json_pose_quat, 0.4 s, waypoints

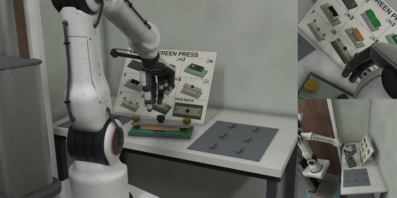R 505 213 116, 2 1 -100, 91 42 2, 63, tips 21 24 177, 34 109 178, 9 108 178, -14 58 94, -31 55 85. Base. Camera -498 -710 519, 70 66 -27, 68 -73 -3
{"arm": {"position": [0.505, 0.213, 0.116], "rotation": [0.006, 0.539, 0.842, 0.008], "gripper": 0.063, "thumb": [0.021, 0.024, 0.177], "index": [0.034, 0.109, 0.178], "middle": [0.009, 0.108, 0.178], "ring": [-0.014, 0.058, 0.094], "little": [-0.031, 0.055, 0.085]}, "base": [0.000, 0.000, 0.000]}

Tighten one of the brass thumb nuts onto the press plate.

{"arm": {"position": [0.477, 0.263, 0.111], "rotation": [0.003, 0.600, 0.800, 0.001], "gripper": 0.046, "thumb": [0.021, 0.033, 0.177], "index": [0.034, 0.100, 0.178], "middle": [0.009, 0.099, 0.178], "little": [-0.030, 0.055, 0.085]}}
